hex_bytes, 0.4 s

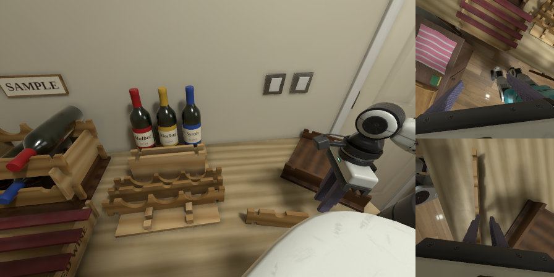R 316 421 303, -6 100 1, 27 1 96, 28. L -390 151 -110, 0 100 0, 73 0 68, 128. Base. Head -43 34. Camera 510, 0 56 83, 100 0 0

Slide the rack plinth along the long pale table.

6CEBCC7C07D0782B92C83800800800800800800000800800800800800
